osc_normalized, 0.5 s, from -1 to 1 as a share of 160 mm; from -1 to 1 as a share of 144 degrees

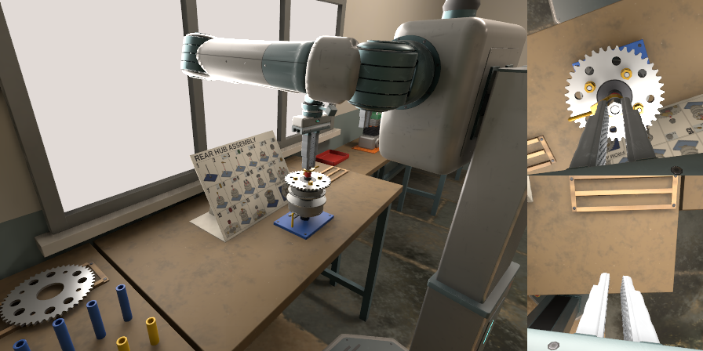R 434 -319 295, 0 1 -100, 0 -100 -1, 16. L 390 53 222, 0 0 -100, 1 100 0, 18. Base. Camera -228 752 579, 71 -58 -40, -63 -78 1

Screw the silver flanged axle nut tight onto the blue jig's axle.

[0.000, 0.000, 0.000, 0.000, 0.000, 0.000, 0.75, 0.000, 0.000, 0.000, 0.000, 0.000, -0.411, 1.00, 0.000, 0.000, 0.000]
